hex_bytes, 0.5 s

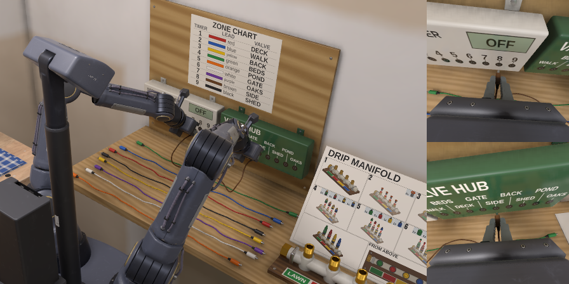R 192 892 1405, 42 71 57, 80 0 -60, 11. L -10 892 1539, 41 70 59, 82 0 -57, 11. Base. Camera 1026, 4 52 86, 100 -7 0

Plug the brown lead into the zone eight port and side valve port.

8757FC8708557C07ADFFE87680087B7F47D77FCFFF800800800
